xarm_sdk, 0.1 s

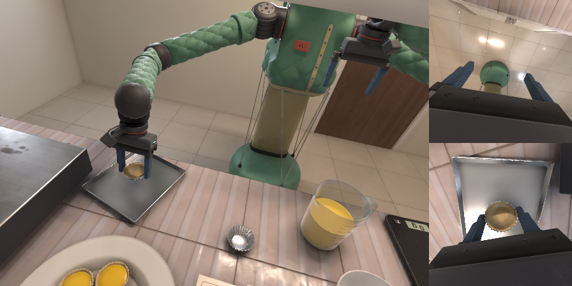R 921 -490 47, 18 0 -98, 0 -100 0, 67. L 640 43 304, 0 0 -100, 0 -100 0, 110. Camera 1336 -211 540, -78 -12 -62, -23 97 11
right.set_servo_cartesian([920.7, -490.1, 47.5, -179.9, -10.4, -0.2])
right.set_gripper_position(517)
left.set_servo_cartesian([639.7, 43.5, 304.4, -179.9, 0.1, 0.0])
left.set_gripper_position(850)

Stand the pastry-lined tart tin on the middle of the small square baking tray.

right.set_servo_cartesian([919.8, -487.8, 33.3, -180.4, -10.1, 0.4])
right.set_gripper_position(499)
left.set_servo_cartesian([639.8, 43.3, 304.3, -179.9, 0.1, 0.1])
